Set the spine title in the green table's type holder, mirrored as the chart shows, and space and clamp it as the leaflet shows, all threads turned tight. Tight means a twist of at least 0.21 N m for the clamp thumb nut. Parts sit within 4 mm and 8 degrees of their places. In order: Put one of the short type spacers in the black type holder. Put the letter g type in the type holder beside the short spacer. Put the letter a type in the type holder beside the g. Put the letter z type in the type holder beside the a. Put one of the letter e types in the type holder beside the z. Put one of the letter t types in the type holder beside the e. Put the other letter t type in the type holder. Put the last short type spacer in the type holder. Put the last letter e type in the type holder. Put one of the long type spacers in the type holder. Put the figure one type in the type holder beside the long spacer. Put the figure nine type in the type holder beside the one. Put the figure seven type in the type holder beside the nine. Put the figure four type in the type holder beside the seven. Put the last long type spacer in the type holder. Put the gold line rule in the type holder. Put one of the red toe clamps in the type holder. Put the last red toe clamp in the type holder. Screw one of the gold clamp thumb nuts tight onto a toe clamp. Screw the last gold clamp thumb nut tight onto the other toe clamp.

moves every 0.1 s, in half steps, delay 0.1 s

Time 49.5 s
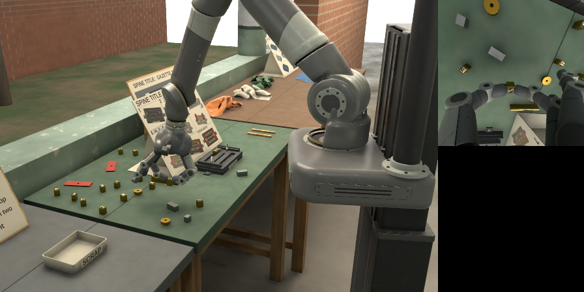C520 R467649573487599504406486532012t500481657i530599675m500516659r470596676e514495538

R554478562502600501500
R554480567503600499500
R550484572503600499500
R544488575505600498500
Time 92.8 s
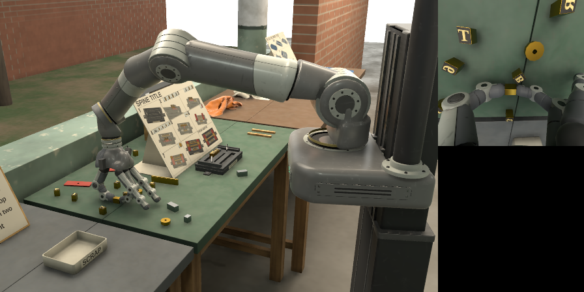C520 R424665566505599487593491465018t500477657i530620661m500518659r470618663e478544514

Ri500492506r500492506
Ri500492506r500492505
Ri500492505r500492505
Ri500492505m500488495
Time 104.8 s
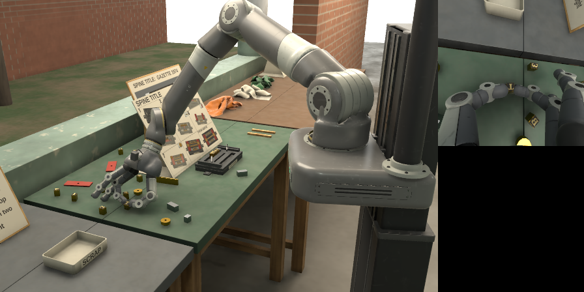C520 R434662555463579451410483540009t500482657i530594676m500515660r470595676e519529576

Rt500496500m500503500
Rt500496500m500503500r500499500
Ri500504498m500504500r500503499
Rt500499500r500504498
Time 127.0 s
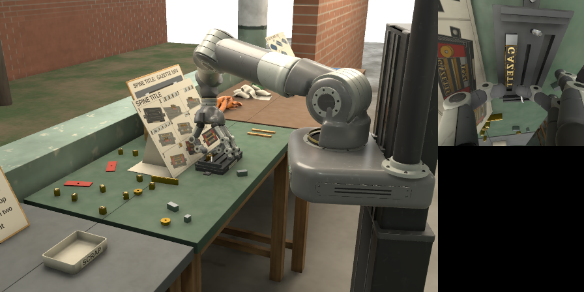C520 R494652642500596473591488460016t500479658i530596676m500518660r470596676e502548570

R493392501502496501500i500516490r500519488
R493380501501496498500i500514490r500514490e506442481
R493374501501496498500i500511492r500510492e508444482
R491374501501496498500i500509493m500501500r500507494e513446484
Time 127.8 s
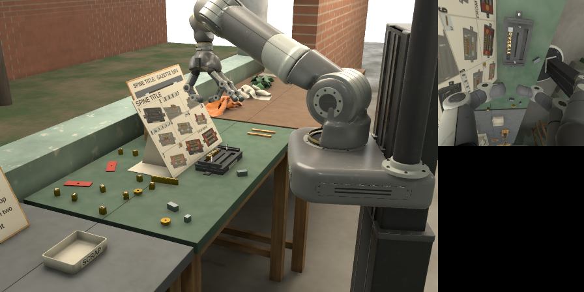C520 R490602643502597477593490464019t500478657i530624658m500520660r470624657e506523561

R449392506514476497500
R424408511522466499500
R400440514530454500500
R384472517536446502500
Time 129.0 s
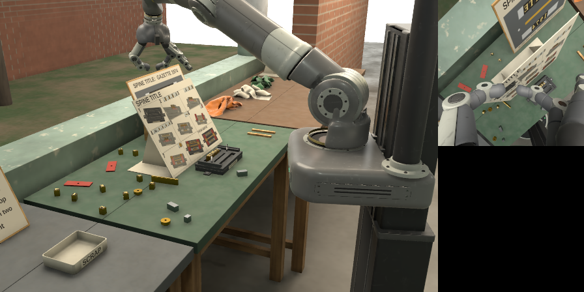C520 R444578651490595528594499535019t500477657i530625657m500520660r470624657e500515546

hold
hold
hold
R500500500500498500500
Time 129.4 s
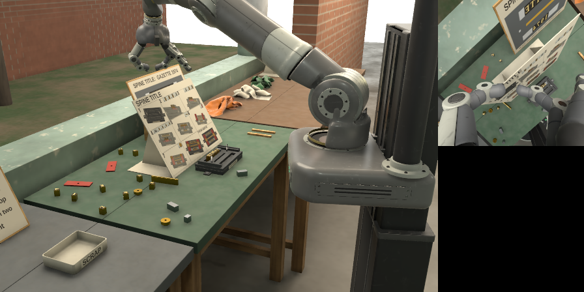C520 R443578651489595529594500535019t500477657i530625657m500520660r470624657e500515545

hold
R500500500
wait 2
R506494481498498499500
R513488460496494498500e500472461
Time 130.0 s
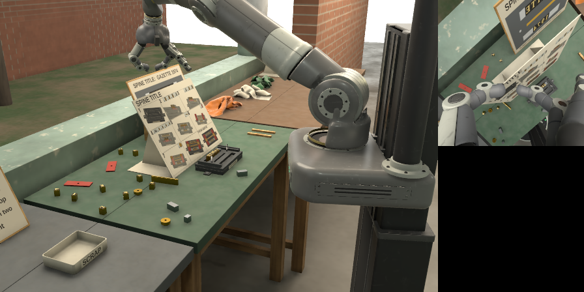C520 R443578651489595529593500536019t500477657i530625657m500520660r470624657e500515546

R522480429495490496500
R529480402494486493500
R535484389493484491500
R537490383491482490500
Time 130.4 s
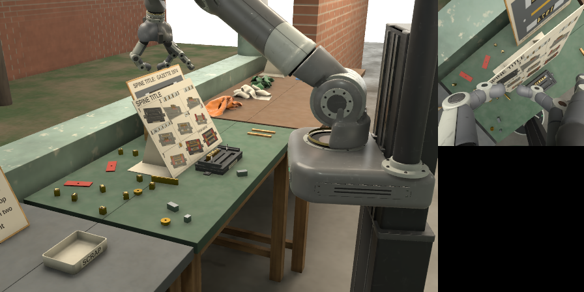C520 R448575636489596525590499543019t500477657i530625657m500520660r470624657e502504532

R537496383490482489500
R536498385490484489500
R535498384490484487500
R535498382492482488500
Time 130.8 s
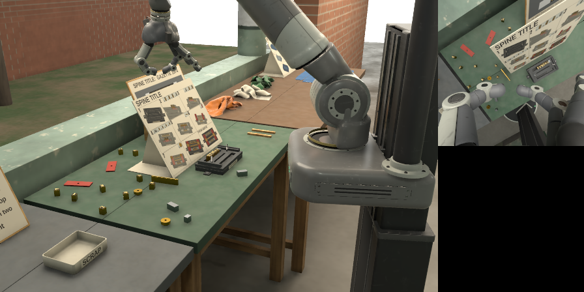C520 R456574611492598518584496555019t500477657i530625657m500520660r470624657e511490514

R535500382492482488500
R539500384492484488500
R536500385492484488500
R535504384492484488500
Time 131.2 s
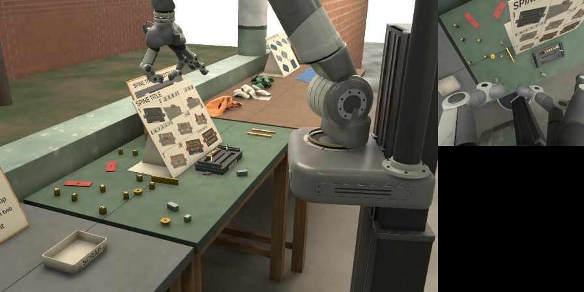C520 R464574584497599513575493566019t500477657i530625657m500520660r470624657e526480501

R534520386493484486500
R533538392493484486500
R527562407494486489500
R524584423495488491500
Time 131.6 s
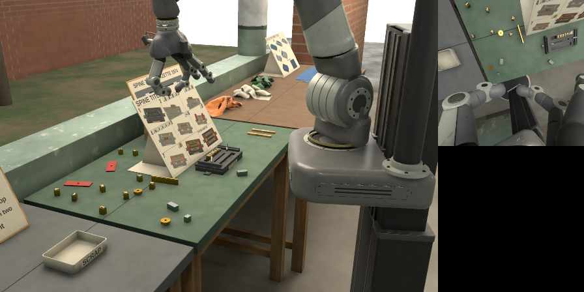C520 R472578559504600509566491575019t500477657i530625657m500520660r470624657e541474495

R517602444496492494500
R510612463498496495500
R507618475499496497500
R506620481
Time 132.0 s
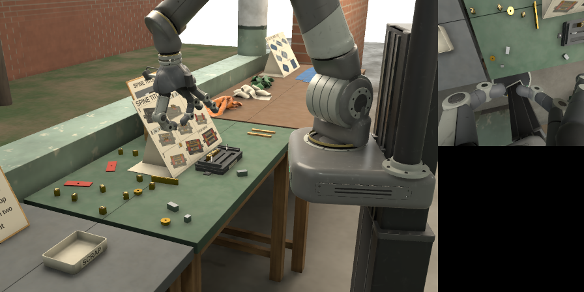C520 R476600546509599507560489579019t500477657i530625657m500520660r470624657e534477490

R506618485500498500500
R506618485
R504618485499498502500
R504612485499498502500
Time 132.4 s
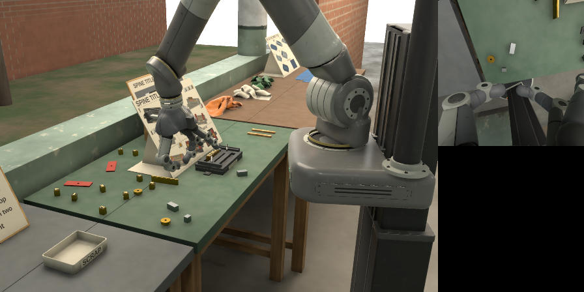C520 R478627542511599507558488580019t500477657i530625657m500520660r470624657e517487488

R504596486499498502500
R503578488
R503556493
R504538495
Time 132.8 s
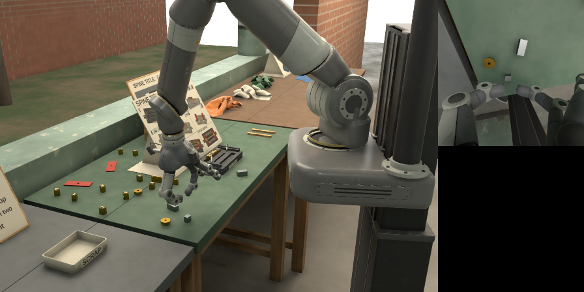C520 R479649539511599506557488581019t500477657i530625657m500520660r470624657e503498490

R506526496
R506518496500500500500
R505510498
hold
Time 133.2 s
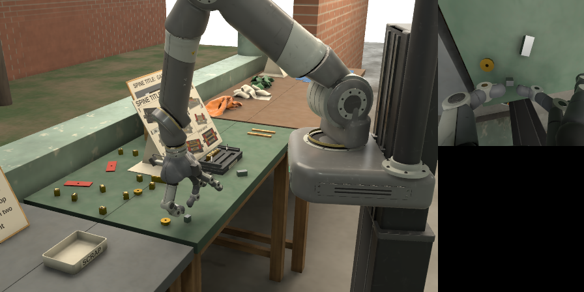C520 R480656538511599506557489581019t500477657i530625657m500520660r470624657e500502492

R500500500
hold
hold
R499512502
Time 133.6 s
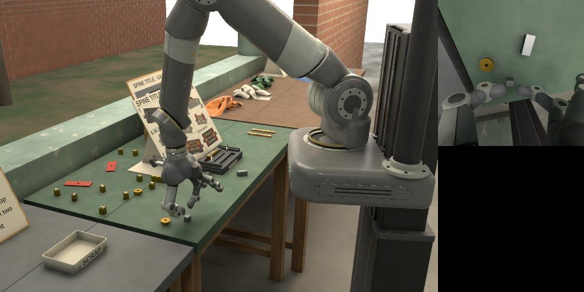C520 R480656538511599506557489581019t500477657i530625657m500520660r470624657e499502492

R499524502500502500500
R499528502t500502500i500498502m500497499r500498502
R501526503t500503500i500501500m500497500r500501500
R502516501t500505500m500496500
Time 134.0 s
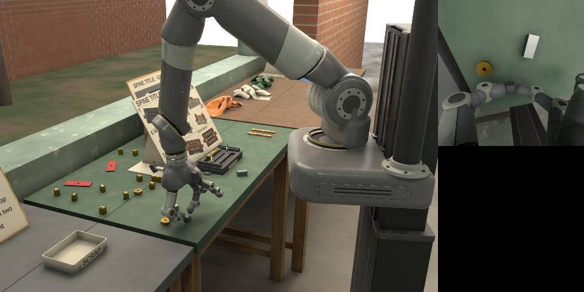C520 R480661538511599506558488581017t500478657i530624657m500519659r470624658e497505494

R500506500m500496501
R500502500t500499500i500499500m500499500
Rt500501499i500498502m500495498r500499501
Rt500504497i500495504m500491495r500495504
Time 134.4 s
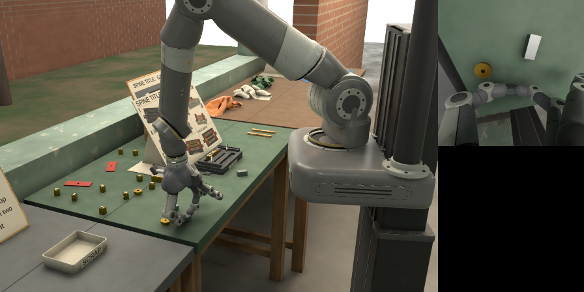C520 R480663538511599506558488581014t500480657i530622659m500517660r470623658e495506495

Ri500493506m500491495r500491507
R502498501t500506498i500492506m500490496r500492506
R502482501i500492506r500492506
R500462500i500492506r500492505
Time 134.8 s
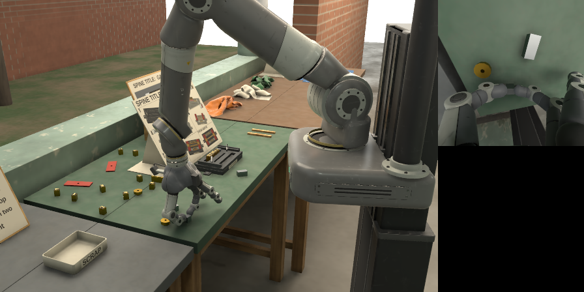C520 R480662538511599506558488581012t500481657i530614666m500516659r470614665e496506495

R499444506500504500500i500492505r500492505
R502434520500510500500t500506497i500495503m500490495r500492505
R507438555501522498500r500492505
R511450590501534498500i500496502r500493504
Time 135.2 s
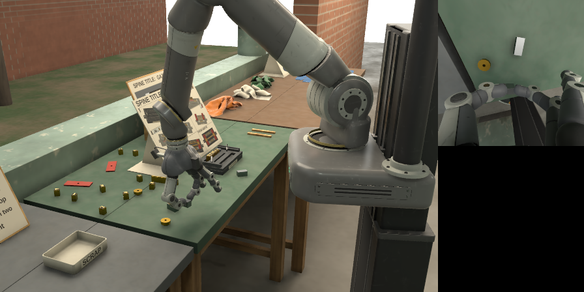C520 R481650542511599506562489577011t500481657i530606671m500515660r470604672e502499492

R511468611501542498500
R511484620502546496500i500495502
R513494621502548496500i500496502r500498501
R515498622503548497500i500495502
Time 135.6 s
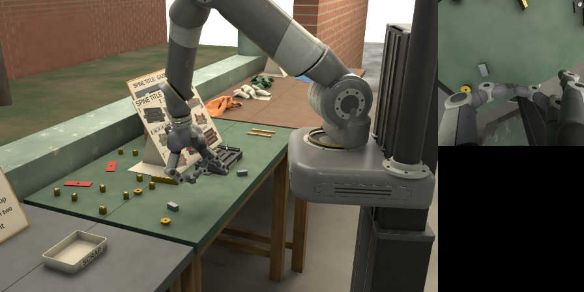C520 R483643566514599502584487553011t500481657i530601674m500515660r470599675e500501501

R515498622503546497500i500495502
R515498622501546498500
R514500624501548498500
R515502622501548498500
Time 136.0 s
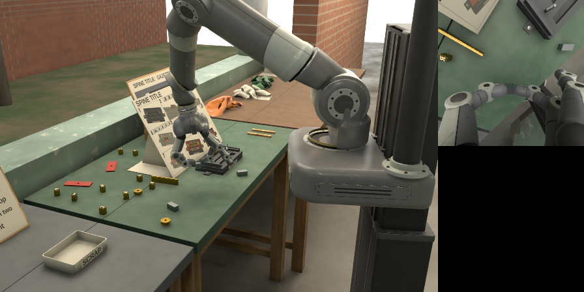C520 R487643593517599497597484519011t500481657i530596676m500515660r470598675e492511518

R515502622503546499500
R516502620503546499500
R514506615501544498500
R511512605500540500500
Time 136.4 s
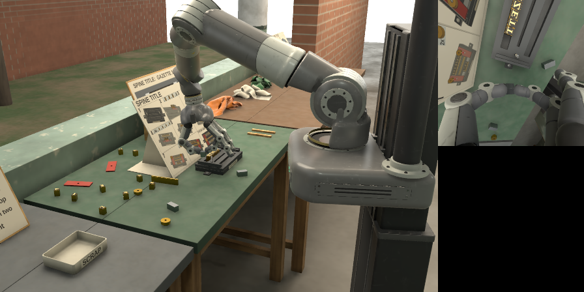C520 R490643620517598492597482482011t500481657i530596676m500515660r470598675e490525538

R509520580502532501500
R508524553502522501500
R503522529502512501500
R500520515
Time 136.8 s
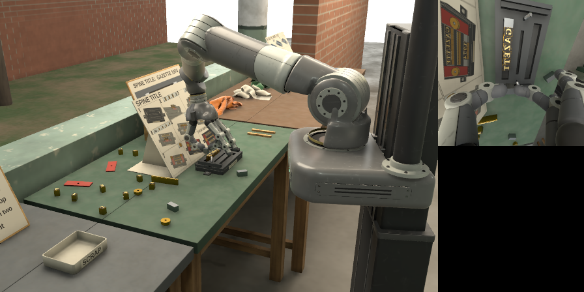C520 R492648636516598487590481462011t500481657i530596676m500515660r470598675e494539555

R499516506
R502512501
R500508500502502501500
hold
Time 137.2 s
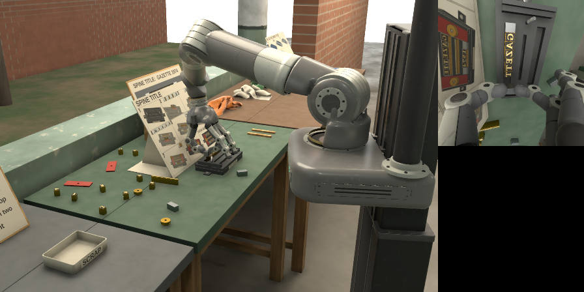C520 R492652637515598488590481461011t500481657i530596676m500515660r470598675e494542557

hold
hold
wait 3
R500508496
R499516493
